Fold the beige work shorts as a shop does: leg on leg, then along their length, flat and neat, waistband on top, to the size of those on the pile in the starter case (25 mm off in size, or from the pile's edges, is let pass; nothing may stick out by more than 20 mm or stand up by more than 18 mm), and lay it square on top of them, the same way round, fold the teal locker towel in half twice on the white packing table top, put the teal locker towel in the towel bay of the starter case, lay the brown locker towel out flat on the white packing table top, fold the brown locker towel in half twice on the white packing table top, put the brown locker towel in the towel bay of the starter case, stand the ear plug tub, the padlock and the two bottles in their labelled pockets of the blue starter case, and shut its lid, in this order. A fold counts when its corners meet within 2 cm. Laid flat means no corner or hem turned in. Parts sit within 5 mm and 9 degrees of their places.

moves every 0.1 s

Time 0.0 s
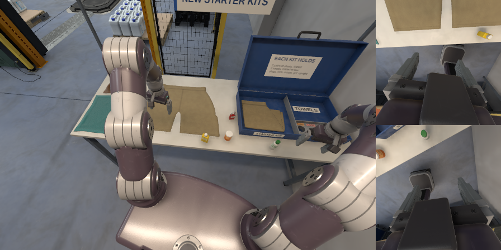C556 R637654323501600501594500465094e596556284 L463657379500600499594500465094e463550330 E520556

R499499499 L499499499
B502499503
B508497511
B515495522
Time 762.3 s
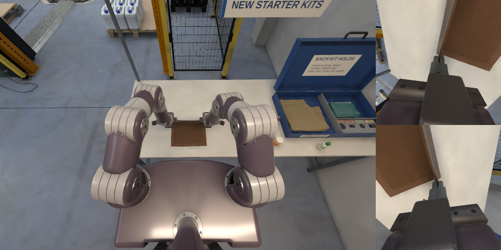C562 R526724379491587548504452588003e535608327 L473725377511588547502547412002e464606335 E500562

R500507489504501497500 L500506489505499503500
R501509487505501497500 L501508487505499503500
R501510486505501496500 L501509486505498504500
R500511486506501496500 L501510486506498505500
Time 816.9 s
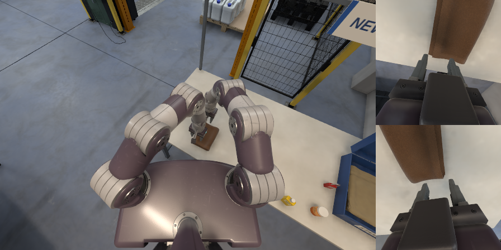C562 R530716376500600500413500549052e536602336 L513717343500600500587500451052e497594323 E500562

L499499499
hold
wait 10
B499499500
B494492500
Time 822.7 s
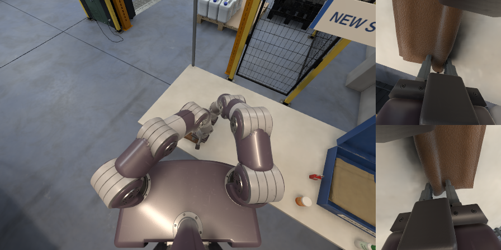C562 R529733376483598509414481547035e541618332 L512734345483598509586519453035e503613319 E500562

R497499500499500499494 L497499500499500499494
R497499501499500498500 L496499500499500498500
R497499501499500498495 L496500501499500498495
R497499500499500497500 L496499501499500498500
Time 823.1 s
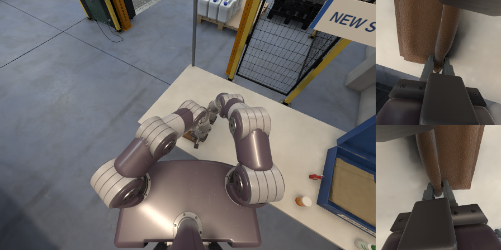C562 R528732377485599508413483547025e540618333 L511734345486599508587516453025e502612320 E500562

R497499500498500497494 L496499500499500497494
R497499500498500497500 L496499500498500497500
R497500500499500497495 L496500500498500498496
R497500501499500498500 L497500500499500498500
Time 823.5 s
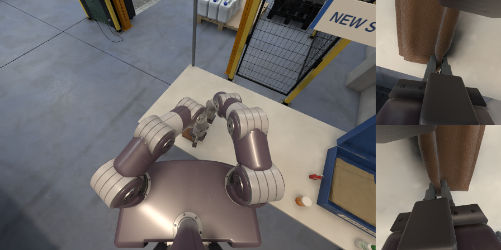C562 R527732377489599506413488547017e538618334 L510733346490599506587512452016e500611322 E500562

R498500500499500498494 L497500500499500498495
R498500500499500498500 L496500500499500498500
R497501500499500497500 L496501500499500498497
R498501500499500497500 L497501500498500499500
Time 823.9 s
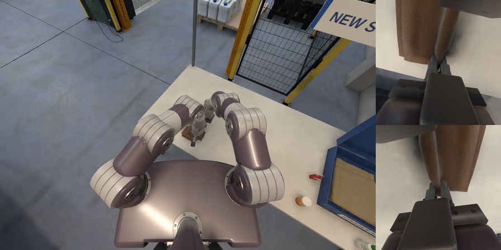C562 R526732378493600504412492547015e536618335 L509733346493600505587508452012e498610324 E500562

R499500500499500498492 L497501499498500499494
R499500500499500498492 L497501499499500498494
R499501500499500498493 L498502499499500498495
R499501499499500498493 L499502498499500499495
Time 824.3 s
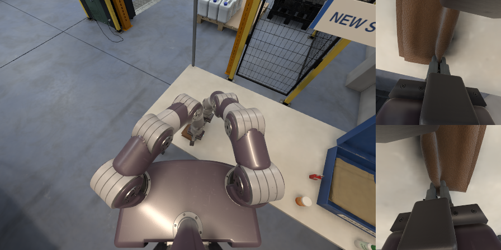C562 R526731378495600503412494547013e535618335 L509733347496600503588505452009e497610325 E500562

R500501499500500499493
hold
hold
R498497500 L497497499499500500500
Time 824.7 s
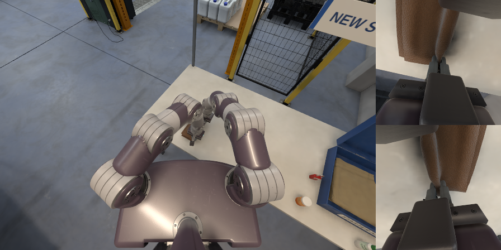C562 R526731378495600503412495547013e535618335 L509732347496600503588505452009e497610325 E500562

R496493501499500499500 L496493500499500499500
R495490502499500498500 L495490501499500498500
R495487503499500498500 L495487502499499498500
R495485502499500498500 L495485502498499498500
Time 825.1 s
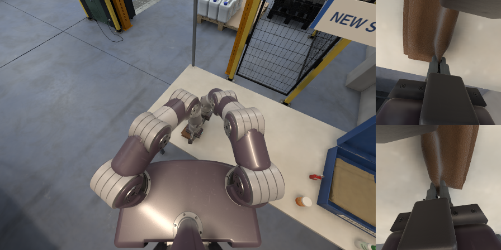C562 R524727379498600501412498547012e533615335 L507728347498600502588502453009e495605326 E500562

R495484502499500498500 L495484501
R496482502499500498500 L495483501499500499500
R496481501 L495482501
R496479501 L495481501499501500500
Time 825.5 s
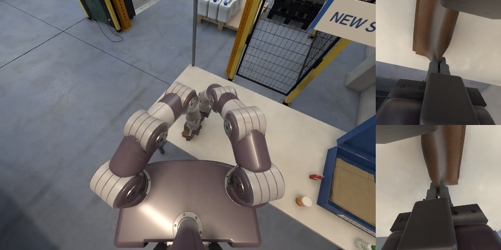C562 R522719380500600500412500547012e531610335 L505720349500600500588500453009e492598327 E500562

R496478500500501500500 L495479501
R496477500 L495477500500501500500
R496476500499501500500 L495476500
R497476500 L495477500500501500500
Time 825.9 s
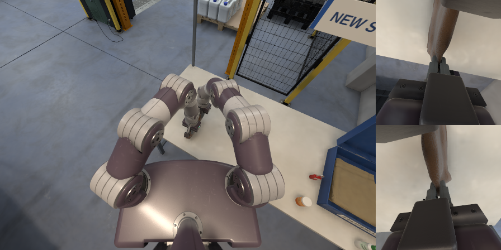C562 R520709380500600500413500549012e530601334 L503710349500600501587500452009e490589327 E500562

R497477500500502500500 L495478500500502500500
R498479499500503499500 L495480500500503500500
R499481498500504499500 L495482499499504500500
R500483496500506500500 L496483499499506501500
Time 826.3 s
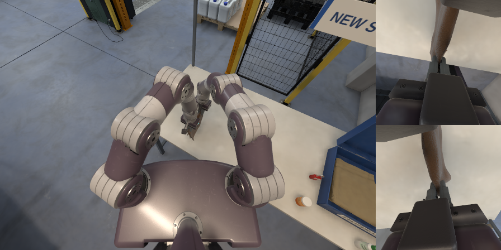C562 R520701380500600500415500553012e530594333 L502702350501600500585500447009e488581325 E500562

R501484496500508500500 L496484499500508501500
R503485494500509500500 L496486499500509500500
R504486493500509500500 L496486499500509500500
R505486492500510500500 L496486499500509500500
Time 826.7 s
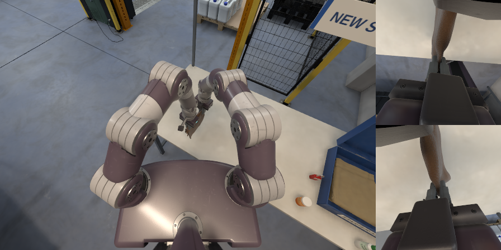C562 R521695378500600501423500564012e531587331 L500696350500600500578500437008e486575324 E500562

R505486491499510500500 L495487498500510500500
R506488490499509500500 L495488498500510501500
R506489490500509499500 L496489498500510501500
R507488490500510499500 L496489499500510500500
